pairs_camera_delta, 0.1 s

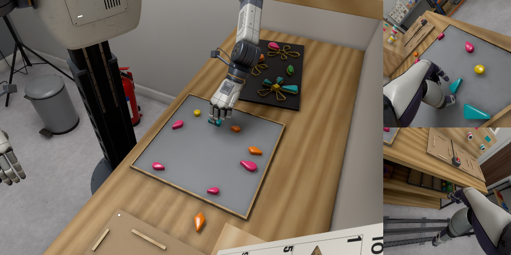R -498 98 797, 2 69 73, 60 58 -56, 96, tips 15 -12 123, 21 106 124, 4 106 125, -13 107 122, -28 104 102. L 93 -38 967, 1 68 73, 62 -58 53, 22, tips 15 -21 124, 15 -73 126, 6 -44 74, -10 -40 66, -21 -39 59. Base. Camera 724, -2 -69 -73

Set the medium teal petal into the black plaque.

R: position x=+0 y=+0 z=+0 | L: position x=+0 y=+10 z=+10 rotation rx=+0.0 ry=+0.0 rz=+0.1 grip=-8 thumb thumb_x=+0 thumb_y=-5 thumb_z=+0 index index_x=+0 index_y=+7 index_z=+0 middle middle_x=+0 middle_y=+0 middle_z=+0 ring ring_x=+0 ring_y=+0 ring_z=+0 little little_x=+1 little_y=+0 little_z=-1 | base forward=+0 left=+0 turn_left=+0.0
